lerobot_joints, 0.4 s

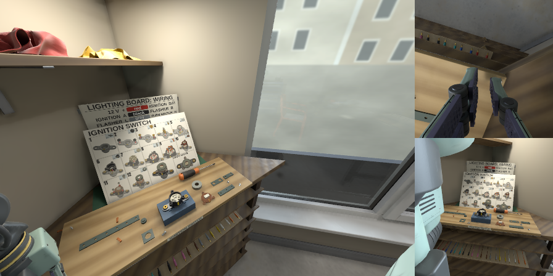R joints -107 104 63 133 -119 -99 125, 473 177 77, 0 -1 -100, -38 92 -1, 15. Torso joints 586. Base. Camera 236 -44 484, 77 -43 -47, -48 -87 0
{"j1.pos": -106.5, "j2.pos": 104.2, "j3.pos": 62.8, "j4.pos": 132.7, "j5.pos": -119.5, "j6.pos": -99.0, "j7.pos": 125.4, "grip.pos": 12, "t1.pos": 585.8, "forward.pos": 0.0, "left.pos": 0.0, "turn_left.pos": 0.0}

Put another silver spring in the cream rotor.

{"j1.pos": -110.4, "j2.pos": 103.1, "j3.pos": 65.5, "j4.pos": 132.8, "j5.pos": -116.3, "j6.pos": -98.0, "j7.pos": 126.8, "grip.pos": 12, "t1.pos": 586.7, "forward.pos": -0.1, "left.pos": 0.1, "turn_left.pos": 0.0}
